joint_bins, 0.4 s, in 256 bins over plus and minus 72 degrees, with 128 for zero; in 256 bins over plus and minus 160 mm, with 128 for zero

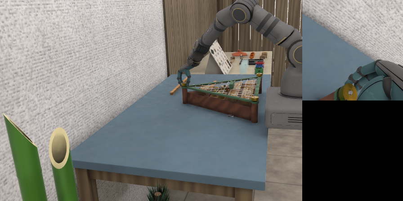R joints -3 45 -37 92 -119 -22 138, 565 -218 103, -1 1 -100, 89 -45 -1, 20, tips 12 24 104, 21 57 105, 5 55 105. Torso joints 583. Base. Camera 161 1293 491, 35 -89 -28, -94 -34 -8

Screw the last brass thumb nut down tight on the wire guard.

108 151 96 125 136 111 162 15 128 128 128 128 128 128 128 128 128 127 128 128 128
